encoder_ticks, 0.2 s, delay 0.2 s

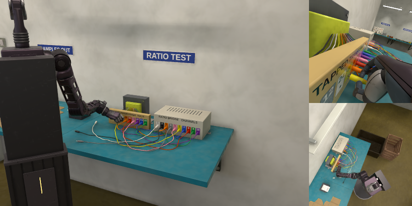R joints 12 12 33 66 -54 -75 124, 323 -543 39, 15 -49 -86, -75 -62 22, 1, tips 15 30 90, 16 49 92, 6 38 53, -8 36 47, -18 35 43. Torso joints 808. Base. Camera -1385 -18 724, 87 -40 -30, -42 -91 0
2180,2181,2423,2794,1431,1189,3461,1,15,30,90,16,49,92,6,38,53,-8,36,47,-18,35,43,808,0,0,2048

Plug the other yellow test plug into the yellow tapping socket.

2209,2189,2442,2753,1412,1212,3460,0,20,54,73,21,26,72,6,38,53,-8,36,47,-18,35,43,808,0,0,2048
